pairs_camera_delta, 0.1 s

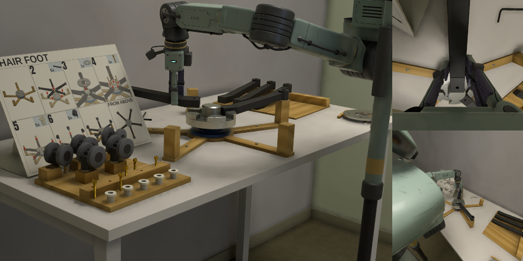R -61 -100 1875, -2 92 40, 9 -39 92, 32. Base. Camera 513, 3 -96 -26

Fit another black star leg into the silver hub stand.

position x=+0 y=+6 z=+2 rotation rx=-0.1 ry=+0.2 rz=+0.4 grip=-32 | base forward=+0 left=+0 turn_left=+0.0
